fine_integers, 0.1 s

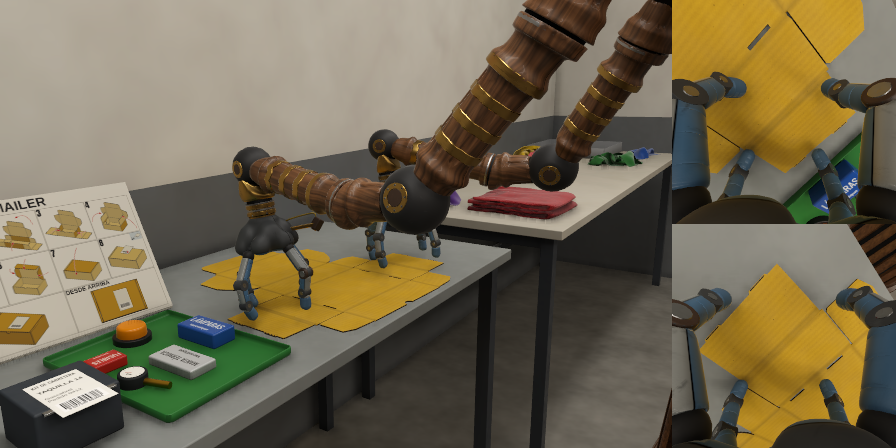R 661 -212 817, -21 0 -98, 2 100 0, 170, tips 0 -95 179, 95 0 179, 0 94 179, -96 0 179. L 699 229 814, -20 0 -98, -98 2 20, 132, tips 0 74 179, 74 0 179, 0 -78 179, -74 0 179. Base. Camera -123 1105 1255, 59 -77 -23, -80 -60 -2
66098,-21194,81728,-337,-29314,-22,16997,0,-9528,17907,9473,1,17943,0,9429,17856,-9624,3,17869,69931,22876,81354,20978,-21404,-2125,13214,0,7419,17927,7442,0,17869,27,-7755,17902,-7441,1,17869,0,0,0

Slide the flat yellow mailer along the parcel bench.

63514,-21214,81566,-212,-29105,11,16998,0,-9447,17887,9510,2,17936,0,9439,17847,-9289,32,18001,67064,22906,81172,20848,-21271,-2387,12777,0,7498,17927,7505,0,17854,19,-7386,17920,-7504,1,17854,-9,-2,0
